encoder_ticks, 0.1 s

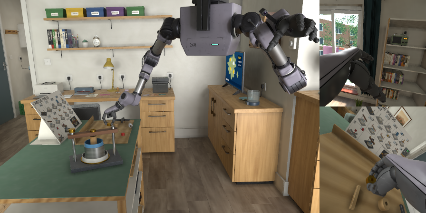R joints -50 43 75 -33 -34 130, 104 -669 62, 1 -17 -99, 38 -91 15, 21, tips 15 29 123, 22 65 125, 5 65 125, -12 42 56, -28 39 51. L joints 19 38 126 2 -74 80, 566 430 598, 79 -15 -59, -46 -78 -42, 96, tips 15 12 123, 26 -105 124, 5 -106 125, -16 -106 122, -40 -102 103. Torso joints 803. Base. Camera 1455 509 607, -84 -48 -24, -49 87 -2
1484,2539,2904,1668,1658,3522,21,15,29,123,22,65,125,5,65,125,-12,42,56,-28,39,51,2265,2476,3487,2068,1204,2961,96,15,12,123,26,-105,124,5,-106,125,-16,-106,122,-40,-102,103,803,0,0,2048

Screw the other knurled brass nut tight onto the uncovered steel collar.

1481,2522,2977,1562,1591,3501,6,19,59,110,21,48,120,5,50,118,-12,43,55,-27,40,51,2265,2476,3487,2068,1203,2961,96,15,12,123,26,-105,124,5,-106,125,-16,-106,122,-40,-102,103,803,0,0,2048
